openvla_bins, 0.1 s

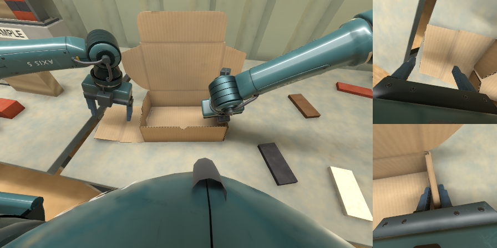R 116 -36 520, 16 13 98, 98 -13 -15, 22. L -236 -32 474, -28 61 74, 96 16 24, 91. Base. Head 6 51. Camera 1254, 0 -63 -78

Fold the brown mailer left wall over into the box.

128 128 128 128 128 128 43 125 127 127 130 130 126 203 128 128 128 128 128
